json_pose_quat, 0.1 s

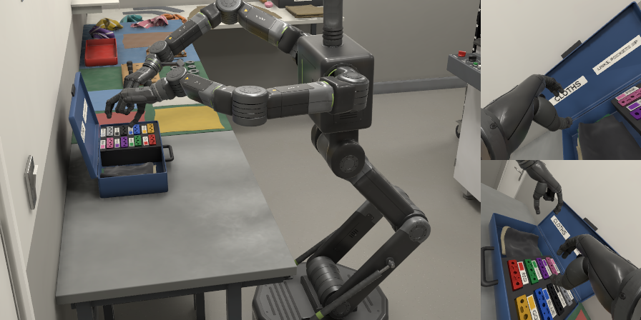R 633 -189 1027, 28 32 -91, 61 67 42, 44, tips 15 17 125, 24 76 125, 6 76 125, -10 40 66, -21 39 59. L 686 18 1064, 50 -5 -86, -86 8 -50, 57, tips 15 -11 125, 23 -83 125, 7 -83 126, -10 -40 66, -21 -39 59. Base. Camera 673 1883 1808, -17 -88 -44, -98 19 -1
{"right": {"position": [0.633, -0.189, 1.027], "rotation": [0.077, 0.353, 0.910, 0.203], "gripper": 0.044, "thumb": [0.015, 0.017, 0.125], "index": [0.024, 0.076, 0.125], "middle": [0.006, 0.076, 0.125], "ring": [-0.010, 0.040, 0.066], "little": [-0.021, 0.039, 0.059]}, "left": {"position": [0.686, 0.018, 1.064], "rotation": [0.176, -0.651, 0.713, -0.193], "gripper": 0.057, "thumb": [0.015, -0.011, 0.125], "index": [0.023, -0.083, 0.125], "middle": [0.007, -0.083, 0.126], "ring": [-0.010, -0.040, 0.066], "little": [-0.021, -0.039, 0.059]}, "base": [0.000, 0.000, 0.000]}

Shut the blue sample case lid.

{"right": {"position": [0.619, -0.193, 1.029], "rotation": [0.080, 0.356, 0.907, 0.208], "thumb": [0.015, 0.017, 0.124], "index": [0.023, 0.076, 0.125]}, "left": {"position": [0.694, 0.018, 1.078], "rotation": [0.180, -0.657, 0.706, -0.194], "middle": [0.006, -0.083, 0.125]}}
